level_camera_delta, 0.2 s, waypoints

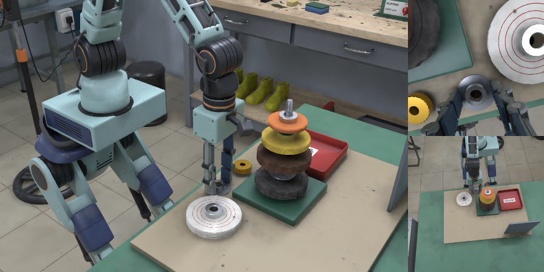R 30 591 780, 1 100 0, -63 1 -78, 45. Base. Camera 630, 0 53 85, 100 0 0

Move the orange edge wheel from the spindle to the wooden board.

R500494500 B500500500
